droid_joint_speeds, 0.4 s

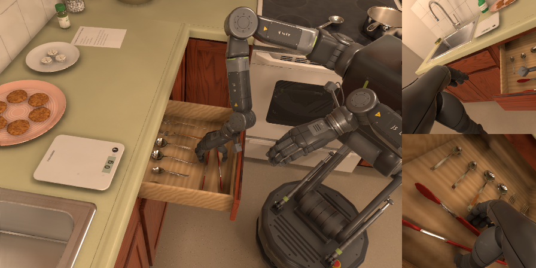R joints -66 138 25 115 44 -54 134, 435 -321 20, -8 7 -99, 76 -64 -11, 66, tips 15 6 124, 21 87 125, 4 87 125, -13 87 122, -27 89 109. L joints 113 19 -92 126 56 -80 94, 406 -55 307, 19 -13 -97, -92 32 -22, 96, tips 15 12 123, 21 -106 124, 4 -106 125, -13 -107 122, -28 -104 102. Torso joints 243. Camera 957 234 998, -43 -52 -74, -80 59 5

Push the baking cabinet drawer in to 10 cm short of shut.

[0.15, -0.03, -0.03, 0.07, 0.09, -0.02, -0.08, 0.33, 0.000, 0.000, 0.000, 0.000, 0.000, 0.000, 0.000, 0.000, 0.000, 0.000, 0.000, 0.000, 0.000, 0.000, 0.000, -0.31, -0.05, -0.35, 0.18, -0.80, 0.15, 0.17, 0.00, 0.000, 0.000, 0.000, 0.000, 0.000, 0.000, 0.000, 0.000, 0.000, 0.000, 0.000, 0.000, 0.000, 0.000, 0.000, -0.004]
